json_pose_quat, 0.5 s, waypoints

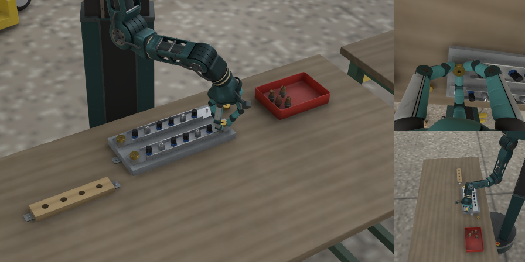R 278 305 43, -1 -1 -100, 7 -100 1, 19, tips 0 -18 152, 15 9 152, -15 9 152. Base. Camera 1784 60 1229, -77 9 -63, 8 100 4
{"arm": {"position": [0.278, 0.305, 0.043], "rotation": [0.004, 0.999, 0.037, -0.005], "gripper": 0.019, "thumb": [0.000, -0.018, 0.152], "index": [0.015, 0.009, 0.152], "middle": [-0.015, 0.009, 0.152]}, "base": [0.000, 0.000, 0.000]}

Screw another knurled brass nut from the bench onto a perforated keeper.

{"arm": {"rotation": [0.000, 0.996, 0.088, -0.001], "gripper": 0.024, "thumb": [0.000, -0.021, 0.152], "index": [0.017, 0.010, 0.152], "middle": [-0.018, 0.010, 0.152]}}
